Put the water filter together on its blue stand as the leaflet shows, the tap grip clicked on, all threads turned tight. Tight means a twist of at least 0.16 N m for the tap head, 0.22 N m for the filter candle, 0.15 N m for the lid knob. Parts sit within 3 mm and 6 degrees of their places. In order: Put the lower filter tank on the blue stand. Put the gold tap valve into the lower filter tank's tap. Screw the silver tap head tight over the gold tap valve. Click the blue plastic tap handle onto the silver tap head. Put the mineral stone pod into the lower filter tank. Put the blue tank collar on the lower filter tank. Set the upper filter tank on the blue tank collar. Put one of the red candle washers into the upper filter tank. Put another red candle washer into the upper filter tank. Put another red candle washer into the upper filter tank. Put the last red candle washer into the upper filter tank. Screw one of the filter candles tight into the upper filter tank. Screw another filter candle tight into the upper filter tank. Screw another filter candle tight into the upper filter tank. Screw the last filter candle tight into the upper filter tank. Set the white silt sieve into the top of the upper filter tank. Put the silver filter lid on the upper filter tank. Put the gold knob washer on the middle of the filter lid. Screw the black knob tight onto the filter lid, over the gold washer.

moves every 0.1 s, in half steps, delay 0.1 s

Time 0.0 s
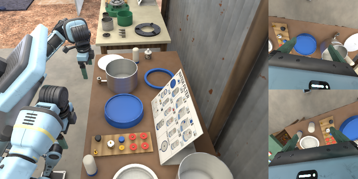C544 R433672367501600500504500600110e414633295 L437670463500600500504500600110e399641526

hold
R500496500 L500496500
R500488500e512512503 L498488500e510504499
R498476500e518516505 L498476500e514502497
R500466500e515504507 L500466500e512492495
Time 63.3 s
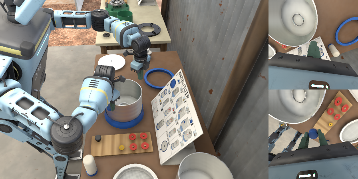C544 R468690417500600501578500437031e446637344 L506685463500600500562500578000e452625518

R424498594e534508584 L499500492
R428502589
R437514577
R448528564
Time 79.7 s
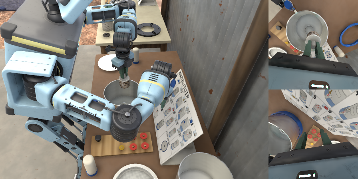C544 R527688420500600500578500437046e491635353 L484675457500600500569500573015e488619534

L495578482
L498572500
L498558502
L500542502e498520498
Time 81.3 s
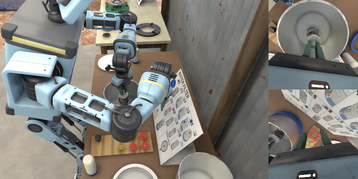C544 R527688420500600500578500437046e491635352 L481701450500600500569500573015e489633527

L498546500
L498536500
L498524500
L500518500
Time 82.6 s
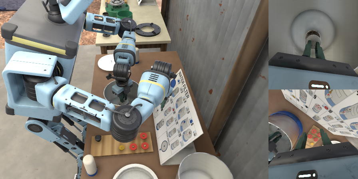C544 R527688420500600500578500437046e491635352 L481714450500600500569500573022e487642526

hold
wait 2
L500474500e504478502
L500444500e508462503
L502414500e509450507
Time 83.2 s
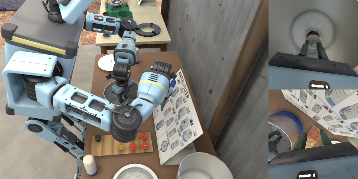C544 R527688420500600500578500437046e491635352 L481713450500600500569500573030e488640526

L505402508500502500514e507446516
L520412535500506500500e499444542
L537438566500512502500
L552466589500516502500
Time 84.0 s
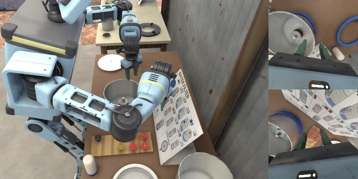C544 R527688420500600500578500437046e491635352 L495688474500600500579500562044e482625550

L552546591500516500500e464510553
L548568583500516500500e469524540
L543582575500514500500e474532528
L541586569502512500500e479532518
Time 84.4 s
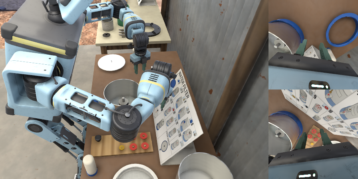C544 R527688420500600500578500437046e491636352 L506695492500600500585500553044e473628563

L539584565502512498500e485532511
L532578558500510498500e488530507
L530568550500508500500
L523558538500506500500
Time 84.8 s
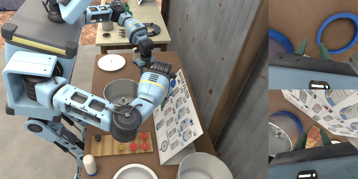C544 R527689420500600500578500437046e491636352 L516716508500600500590500544044e470635565

L514552525500504500500
L509538515500504498500
L505526508
L502514502
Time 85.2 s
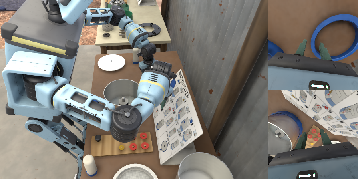C544 R527688420500600500578500437046e491635352 L519727514499600500591501541044e469640564

hold
hold
hold
hold
L500514500
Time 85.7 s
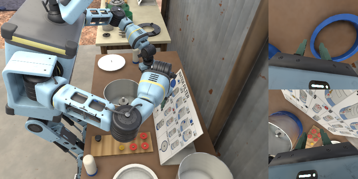C544 R527688420500600500578500437046e491635352 L520729515500600500592500540044e469641564

L500530498
L498538498
L498536500
L500530500
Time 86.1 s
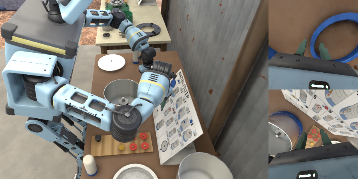C544 R527688420500600500578500437046e491635352 L520734515500600500592500540044e469644562

L500522498
L500510500
hold
hold
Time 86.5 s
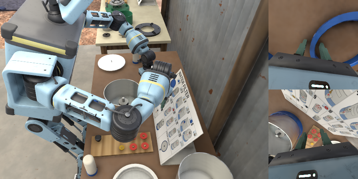C544 R527688420500600500578500437046e491635352 L519739514500600500592500540044e470646561

L500500500500500500460
L500500500500500500460
L500500500500500500463
hold
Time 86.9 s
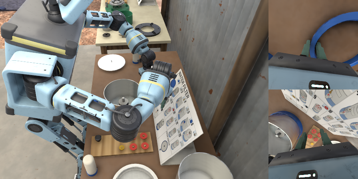C544 R527688420500600500578500437046e491635352 L519739515500600500592500540023e470646561

hold
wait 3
R502500472 L500474500e502480506
R504500442 L500446496500496500500
R504500416 L497420482500486500500
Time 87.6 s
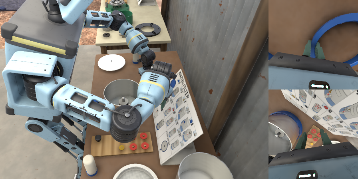C544 R527688418500600500578500437046e490635351 L519738515500600500592500540015e470645562

R505502405 L489414465500474500500
R506498415 L489416453500460500500
R504498438 L486428443500452500500e517472491
R502500468 L484432439500448500500e521474482
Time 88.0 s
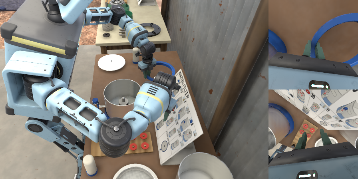C544 R529688399500600500578500437046e483634338 L518720508500600500582500557015e470637564

L484434437500446500500e521478480
L486434437500446500500
L484436437500448500500
L484432439500448500500
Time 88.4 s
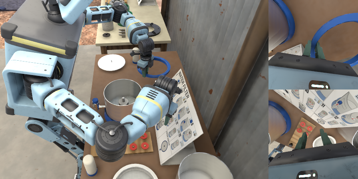C544 R529688395500600500578500437046e481634335 L514705495500600500553500585015e475632560

L484436439500446500500
L484440437500444500500e527476460
L483450433502444500500e529476454
L481466431502442500500
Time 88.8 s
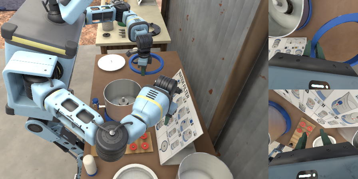C544 R529688395500600500578500437046e481634335 L510691481500600500514500599015e480628553

L481484429500438498500
L481492427500436498500
R500500500 L481494427500436500500
L481494427500438500500e522500436
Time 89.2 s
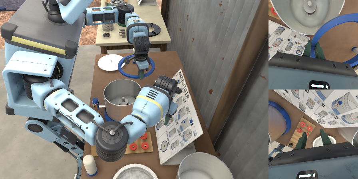C544 R529688395500600500578500437046e481634335 L506686466500600500469500595015e486627541

L483494431500442498500e518498439
L484494437500446498500e514500443
L484496445500452500500e510502447
L487502457500462500500
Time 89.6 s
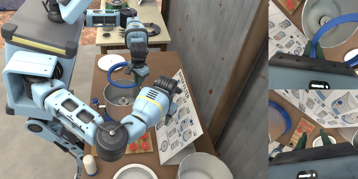C544 R529688395500600500578500437046e481634335 L502685450500600500431500572015e490627527

L491506465500470500500
L494508474500478500500
L497508484500486500500
L498506494500494500500
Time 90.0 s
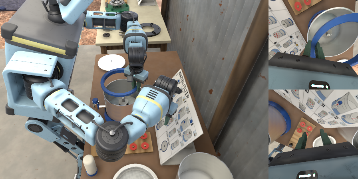C544 R529688395500600500578500437046e481634335 L500686442500600500415500553015e491629519

L498502498
hold
hold
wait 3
L509508487498498502500
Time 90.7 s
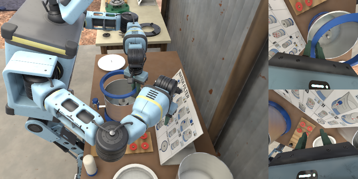C544 R529688395500600500578500437046e481634335 L499686441500600500414500551015e491629519

L516516477
L517522479500500502500
L511524485
L506524494
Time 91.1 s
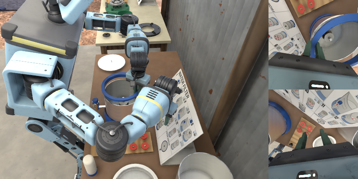C544 R529688395500600500578500437046e481634335 L502689438499600500414499550015e491631515

L500520500498500500500
L498520500
L500518500
L502514500
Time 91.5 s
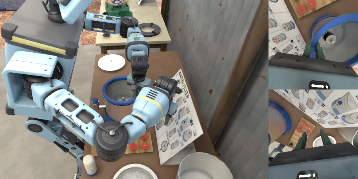C544 R529688395500600500578500437046e481634335 L502694437499600499414500551015e490634514

L500508500
hold
hold
hold
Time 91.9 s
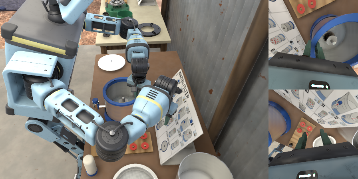C544 R529688395500600500578500437046e481634335 L502696437499600499414500551015e490635514

L500502500500500500524
hold
hold
hold
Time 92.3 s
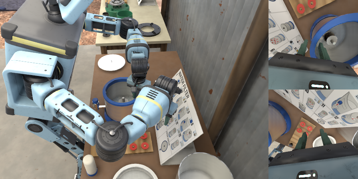C544 R529688395500600500578500437046e481634335 L502697437499600499414500551039e490635514

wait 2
R503490482500494500495 L500474502
R507478463500486500500 L499450510500504502500e505468512
R514462443500480498500e480472469 L499446536500518500500e503462538
R517456427500474500500 L499458566500530500500e497472564
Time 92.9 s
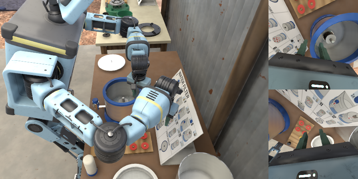C544 R529687393500600500580500440040e480633333 L502693437499600499414500551039e491632515

R518452417500470500500 L500476586500540500500e490482583
R518458413500470500500 L499492594500544500500e482490587
R519474406500468500500 L497500598502546502500e476494590
R521494404500466500500 L499500598502546502500e470494588
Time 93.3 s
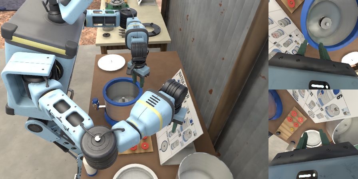C544 R533676374500600500592500460041e474627325 L502685455499600499432500573039e489628532

R521516404500466500500 L499502598500546500500e464494589
R521526406500466500500 L499500598500546500500
R518534411498466500500 L497502598502546502500
R518532415498468498500 L499502598500546500500
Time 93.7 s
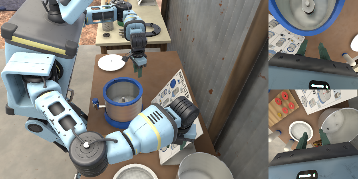C544 R538678353499600500599501484041e468626320 L502685477500600499461500592039e481626552

R517532423500472498500 L499506598500546500500
R514528437500478500500 L497510596500544500500e443494566
R511530453500482500500 L498510590500542500500e442492560
R508532465500486498500 L500508582500540500500e446492552
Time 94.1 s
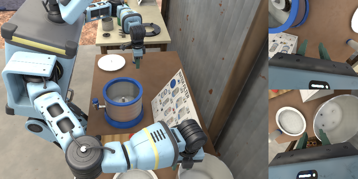C544 R541685336499600500600501505041e466628319 L502687498500600500495500600039e468626568

R504530478 L499508566502532500500
R503522488498496500500 L499506546502522500500
R502510496 L502502522500510500500
L500500506
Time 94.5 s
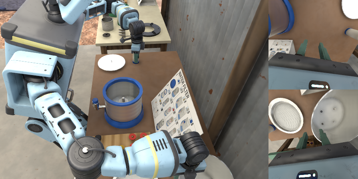C544 R542691331500600500599500512041e466630319 L502688513500600500519500598039e459625577

L500500500500500500500
L500500500
R500500500
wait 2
R496518500
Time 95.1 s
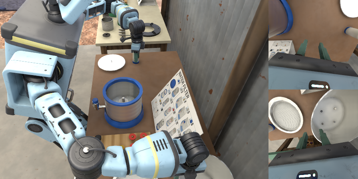C544 R542691331500600500599500512041e466630319 L502688514500600500520500598039e458625578

R492536501502500500500
R492550501
R498556500
R500554500
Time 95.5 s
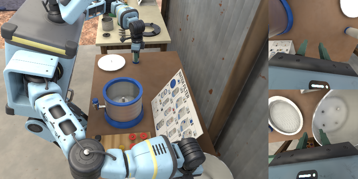C544 R541700331500600500599500512041e466632319 L502688514500600500520500598039e458625578

R500546500
R500534500
R498524500
R500512500
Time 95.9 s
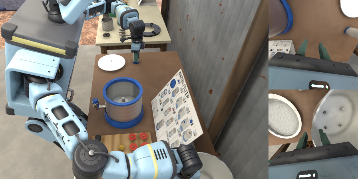C544 R541709331500600500599500512041e467636321 L502688514500600500520500598039e458625578

hold
hold
R500500500500500500460
hold
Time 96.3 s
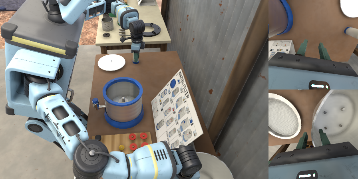C544 R541710331500600500599500512041e467637321 L502688514500600500520500598039e458625578

hold
hold
hold
hold
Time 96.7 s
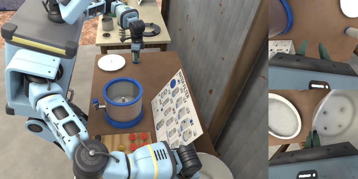C544 R541710331500600501599500513003e467637321 L502688514500600500520500598039e458625578

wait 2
R500474500
R500446500
R506412502
R504386502
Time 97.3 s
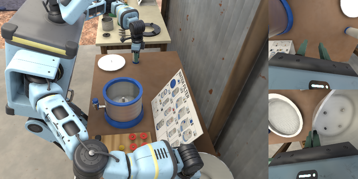C544 R541705331497600500599503512003e467635321 L502688514500600500520500598039e458625578

R504372500e489450483
R504374502e491452489
R504376502e496460494
R504374502500500494500e500458498
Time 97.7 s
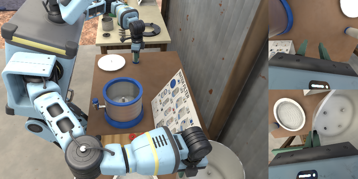C544 R541680331498600500599502512003e466626319 L502688514500600500520500598039e458625578

R502378500e500460500
R502374502e506456506
R500376506502498496500e507456510
R497382514502494494500e507452510
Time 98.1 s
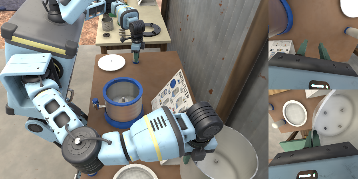C544 R541654331498600500599502512003e468617320 L502688514500600500520500598039e458625578

R481418541500482494500e492462499
R465450571500468496500e479470489
R454482585502460498500e481482487
R452492590502460496500e485494489
